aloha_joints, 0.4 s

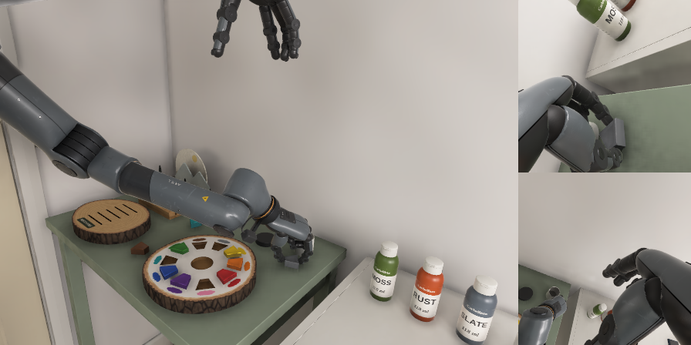R joints 84 51 -44 106 -114 102 -116, 505 -22 467, 0 0 -100, 100 0 0, 96, tips 17 -13 122, 29 106 123, 6 107 125, -18 107 121. L joints 35 12 -56 67 0 -50 34, 642 -2 21, 19 23 -95, -87 49 -5, 16, tips 17 -23 124, 25 -68 125, 6 -44 75, -13 -40 67. Torso joints 746. Camera 204 -500 453, 53 78 -33, 83 -55 3
[0.614, 0.214, -0.978, 1.167, -0.005, -0.866, 0.589, 0.17, 0.017, -0.023, 0.124, 0.025, -0.068, 0.125, 0.006, -0.044, 0.075, -0.013, -0.040, 0.067, 1.463, 0.887, -0.775, 1.851, -1.984, 1.784, -2.025, 1.00, 0.017, -0.013, 0.122, 0.029, 0.106, 0.123, 0.006, 0.107, 0.125, -0.018, 0.107, 0.121, 0.746]

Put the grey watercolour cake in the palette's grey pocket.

[0.614, 0.214, -0.977, 1.167, -0.005, -0.867, 0.589, 0.00, 0.018, -0.034, 0.122, 0.024, -0.057, 0.122, 0.006, -0.044, 0.072, -0.013, -0.040, 0.064, 1.463, 0.887, -0.775, 1.852, -1.984, 1.784, -2.025, 1.00, 0.017, -0.013, 0.122, 0.029, 0.106, 0.124, 0.006, 0.107, 0.125, -0.018, 0.107, 0.121, 0.746]
